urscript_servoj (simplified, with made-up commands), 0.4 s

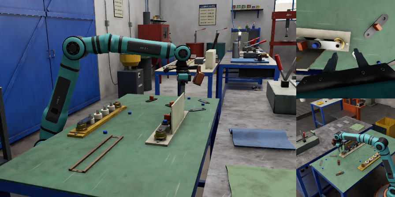R joints -20 15 83 0 81 -2, 771 255 98, 0 -1 -100, -38 92 -1, 52. Base. Camera 1164 -1110 429, -38 89 -24, 92 39 -2
servoj([-0.3475, 0.2699, 1.4468, -0.0077, 1.4221, -0.0436])
rq_move(136)
set_base([0.000, 0.000, 0.0000])

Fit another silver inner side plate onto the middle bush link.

servoj([-0.4007, 0.4165, 1.3014, -0.0018, 1.4215, -0.3188])
set_base([0.000, 0.000, -0.0001])
